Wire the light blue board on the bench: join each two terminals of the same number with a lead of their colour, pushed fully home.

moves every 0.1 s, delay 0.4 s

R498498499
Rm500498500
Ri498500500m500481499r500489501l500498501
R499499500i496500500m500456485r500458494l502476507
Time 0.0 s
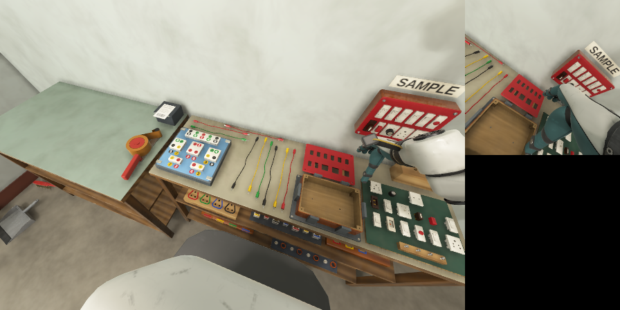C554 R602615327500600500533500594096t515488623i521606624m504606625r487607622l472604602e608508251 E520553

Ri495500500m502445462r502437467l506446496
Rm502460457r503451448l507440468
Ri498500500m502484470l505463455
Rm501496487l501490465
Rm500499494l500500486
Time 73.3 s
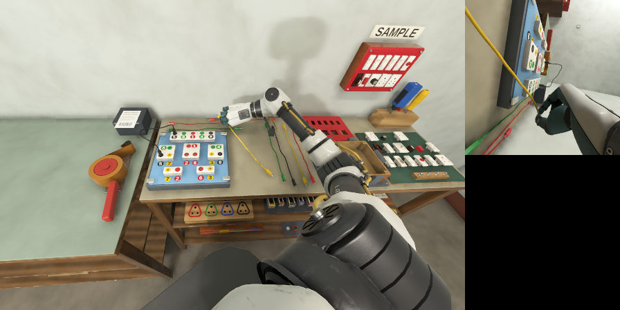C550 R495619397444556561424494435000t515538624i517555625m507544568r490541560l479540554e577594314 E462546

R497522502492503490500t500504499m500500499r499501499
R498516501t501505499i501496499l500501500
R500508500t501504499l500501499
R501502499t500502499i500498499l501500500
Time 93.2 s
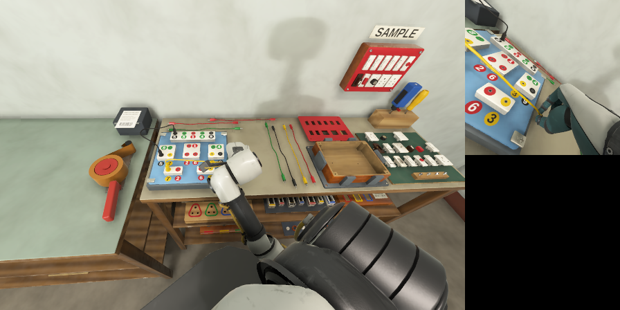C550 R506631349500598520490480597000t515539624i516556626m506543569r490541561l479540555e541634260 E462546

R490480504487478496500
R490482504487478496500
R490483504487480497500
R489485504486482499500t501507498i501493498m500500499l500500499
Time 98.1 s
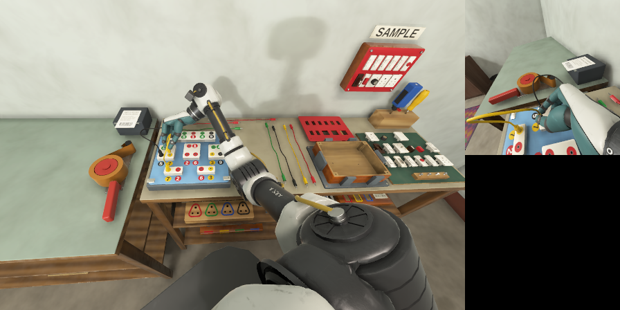C550 R448619358477566429407505535000t514539625i516556626m507544568r490541560l479540554e519607316 E462546

hold
R500503499
R500506499
R500507499
R500506499t501508498i501492498
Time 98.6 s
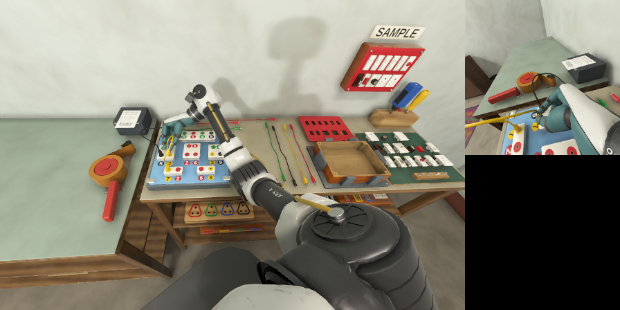C550 R448620357477566429407505535000t514539625i516556626m507544568r490541560l479540554e518607316 E462546

R500505500t501509497i501491497m500500499r499500499
R501506500t500510497i501490497m500500498r499501498l500500499
R501507500t500511496m500500497l500501498
R501508499t500512496i502489496m500500497r500501498
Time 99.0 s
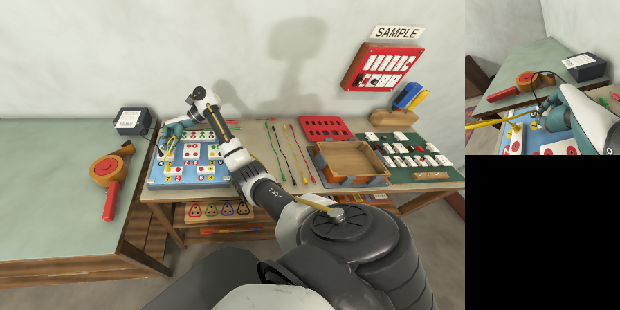C550 R447623358477566429406505535000t515539625i516556626m507544568r490541560l479540554e518607315 E462546

R501507499t500513496r500501498l500501498
R502509499t500513496i502489496m500500498r500501498
hold
R502508499
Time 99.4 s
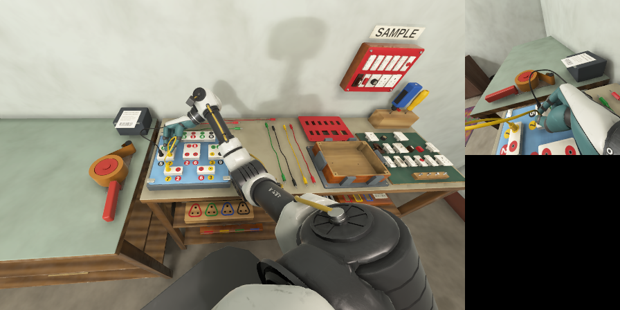C550 R447624359476566429406505535000t516538625i516555626m507545565r490542558l478541553e518607316 E462546

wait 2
R502505499
R501502499
R500499498
R500497498500500499500
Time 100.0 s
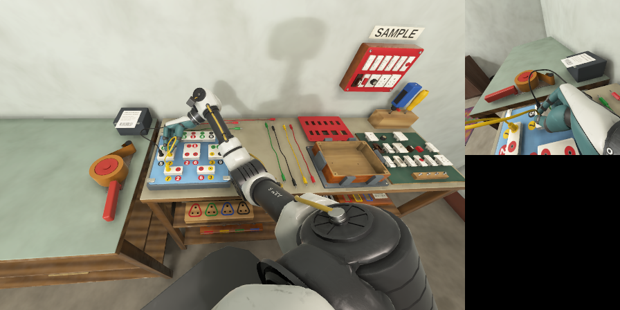C550 R447624359476566429406504535000t517538625i517554626m507545563r490543556l478542551e517607317 E462546

R500497499
R500496499
Rt500508497i501493497m500500502r500499502l501499501
Rt500500499i500501499m500499504r500497504l501498505
Rt500494499i499506499m500499509r500498508l500499505
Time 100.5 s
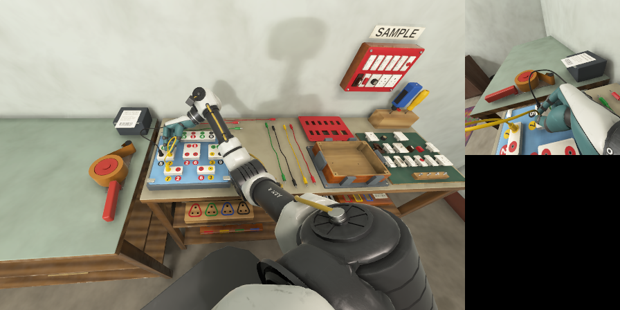C550 R447624359477566428406505535000t516538625i517555626m507545563r490543556l478542551e518607316 E462546

Rt500494500i499506500m500499505l500499504
Rt500495500i499506500m500500503r500500504
R500498499i499502500m500500502r500500502l500500502
R502492503r500500502
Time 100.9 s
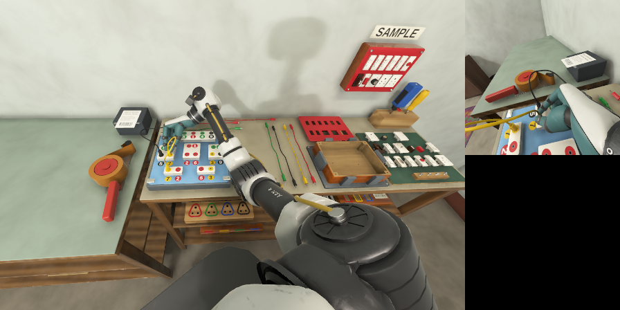C550 R447623358477566428406505535000t515538625i517556626m507544565r490541558l479540553e518607316 E462546

R503485508m499500502l500500502
R505478508502503502500m499500502
R506475504503507504500
R507471494505507504500l501499501
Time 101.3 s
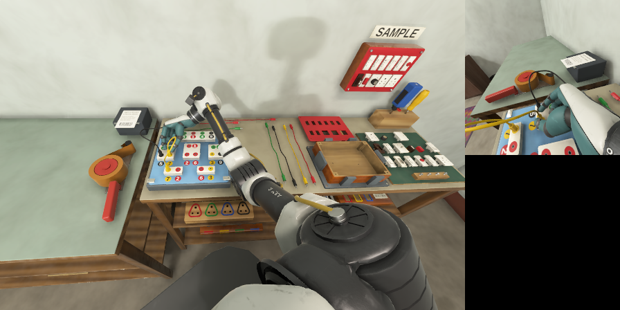C550 R447623359477566428406505535005t515532624i516562625m507543571r490540565l478540557e518607316 E462546

R505467484506506504500
R502468478504502500500
R500472477501500497500
R499477482500499497500
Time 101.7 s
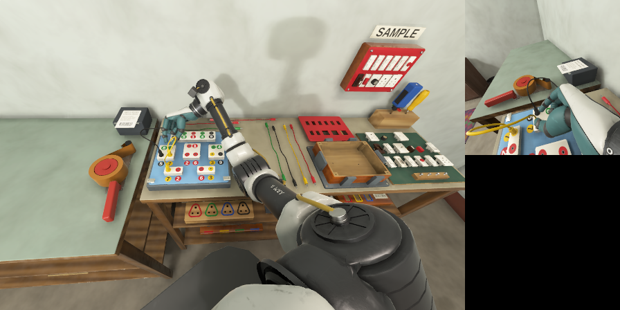C550 R449616362472567431408502539005t515532624i515562625m506543574r490540566l478540559e521605318 E462546

R500483485
R501490491
R501496496
hold
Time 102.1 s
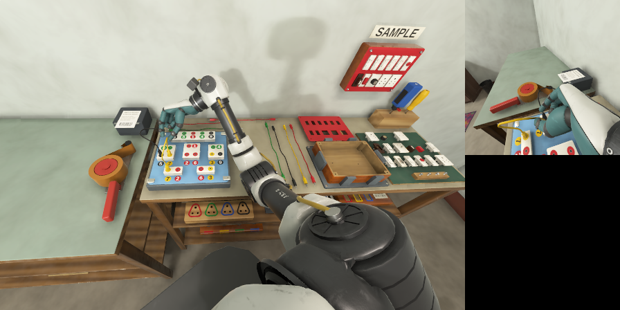C550 R450604355468571437410499544005t515532624i515562625m506543574r490540566l479539560e525609316 E462546

R499498499
B501501499
B506505489
B516512472
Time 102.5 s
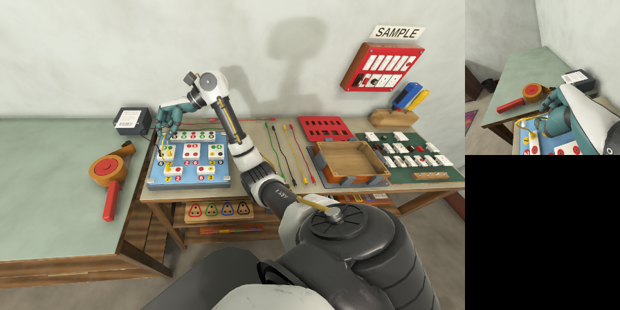C550 R451599351470571436410500543005t515532624i515562625m506543574r490540566l479539560e525609316 E462546

B525518456
B528520451
B524517459
B514510476
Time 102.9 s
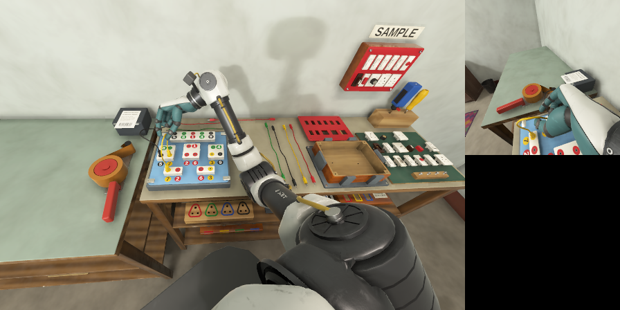C550 R450599351469571436410500543005t515532624i515562625m506543574r490540566l479539560e524609316 E462546

hold
hold
hold
hold
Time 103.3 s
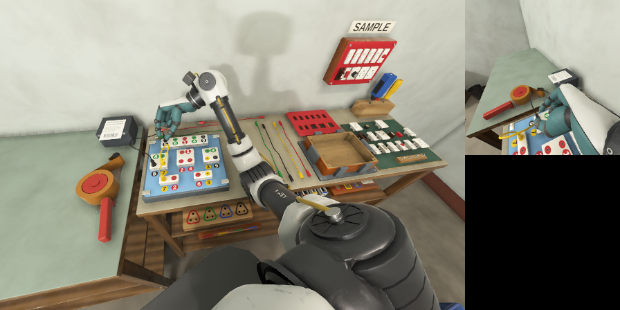C550 R451600351470571436410500543005t515532624i515562625m506543574r490540566l479539560e526609315 E462546

hold
hold
hold
hold
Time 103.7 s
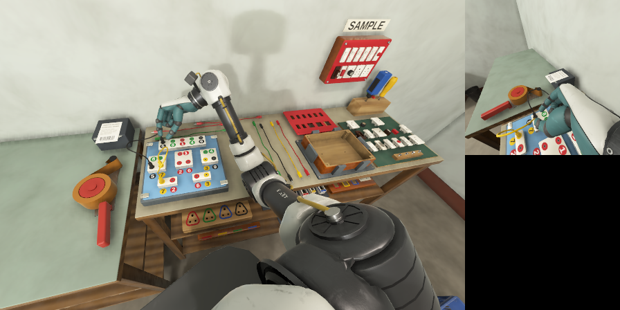C550 R451599351469571436410499543005t515532624i515562625m506543574r490540566l479539560e525609316 E462546

hold
hold
R507498505501500500500
R515498511503499500500
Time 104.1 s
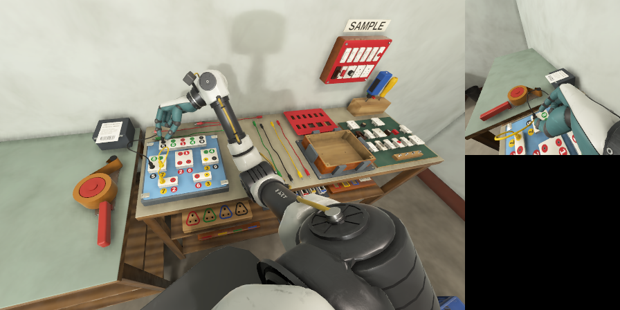C550 R450599351470571436410500543005t515532624i515562625m506543574r490540566l479539560e525609316 E462546

R524497518506498499500
R530496521510497499500
R536495526515495499500
R540495529519494499500
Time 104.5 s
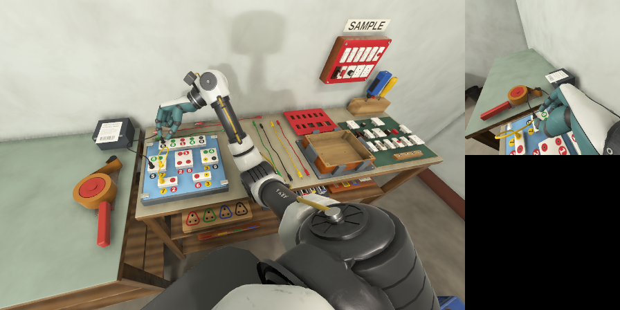C550 R451599352470571436410500543005t515532624i515562625m506543574r490540566l479539560e526608316 E462546

R545495533522492499500
R546496533523492498500
R548496534524491498500
R547496533524491498500
